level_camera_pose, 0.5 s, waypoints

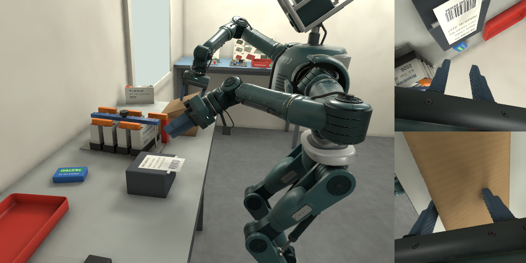R -20 353 1216, -22 98 3, -97 -22 13, 73. L -65 306 740, -83 55 -12, -32 -63 -71, 34. Base. Camera 460, 1 38 92, 100 -2 0
R495588554478598503403478513073 L484577435417555488468437429034 B500500500

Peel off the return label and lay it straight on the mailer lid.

R495589554479598503403479513072 L500589420408538509461408493034
